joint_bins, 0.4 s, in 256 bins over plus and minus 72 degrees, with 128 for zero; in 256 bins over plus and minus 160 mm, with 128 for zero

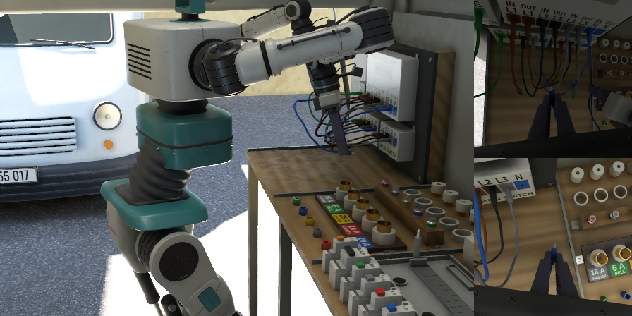R joints 108 30 -112 113 -94 81 -58, 443 -145 101, 20 -18 -96, -63 -77 1, 11. L joints 87 26 -68 96 88 -91 60, 490 26 213, 14 -31 -94, -18 -94 28, 10. Torso joints 335. Base. Camera -511 -1349 540, 44 85 -29, 88 -47 -1

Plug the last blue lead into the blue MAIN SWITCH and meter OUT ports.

125 127 130 98 131 119 70 0 130 118 129 106 127 132 106 1 129 128 128 128
